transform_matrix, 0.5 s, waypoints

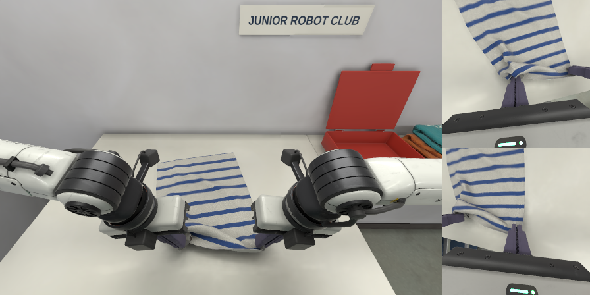R 345 -90 822, 16 20 -97, 2 -98 -20, 3. L 345 94 822, 16 -20 -96, -2 -98 20, 2. Base. Head 0 40. Camera 155 0 1249, 76 0 -64, 0 -100 0
right matrix: 0.987 0.017 0.161 0.345 -0.016 -0.979 0.203 -0.090 0.161 -0.202 -0.966 0.822; gripper: 0.003
left matrix: 0.986 -0.020 0.165 0.345 0.014 -0.979 -0.205 0.094 0.166 0.204 -0.965 0.822; gripper: 0.002
base: 0.000 0.000 0.000
head: -0.001 0.701

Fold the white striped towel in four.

right matrix: 0.991 0.012 0.136 0.336 -0.016 -0.979 0.203 -0.093 0.135 -0.203 -0.970 0.812; gripper: 0.005
left matrix: 0.990 -0.015 0.140 0.336 0.014 -0.979 -0.205 0.092 0.140 0.205 -0.969 0.812; gripper: 0.040
head: -0.002 0.701
